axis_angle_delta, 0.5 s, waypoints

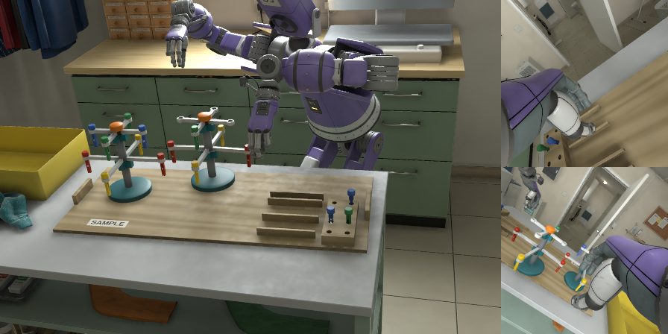R 354 -323 305, 31 22 -93, 76 53 38, 46, tips 15 16 124, 24 77 125, 6 77 125, -10 40 66. L 532 219 207, 1 -1 -100, -88 -47 0, 27, tips 15 -25 124, 23 -68 125, 6 -68 125, -10 -40 66. Base. Camera 1511 1238 934, -59 -65 -48, -70 71 -9

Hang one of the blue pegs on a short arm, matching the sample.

right position: 0.0 0.0 0.0; rotation: -0.99 -0.01 -0.12 0.1; gripper: 4.6; thumb: 0.0 0.0 0.0; index: 0.0 0.0 0.0; middle: 0.0 0.0 0.0; ring: 0.0 0.0 0.0
left position: -3.5 18.0 -7.9; rotation: 0.02 0.01 1.00 20.5; gripper: 2.8; thumb: 0.0 0.0 0.0; index: 0.0 0.0 0.0; middle: 0.0 -0.1 0.0; ring: 0.0 0.0 0.0
base: 0.0 0.0 0.0
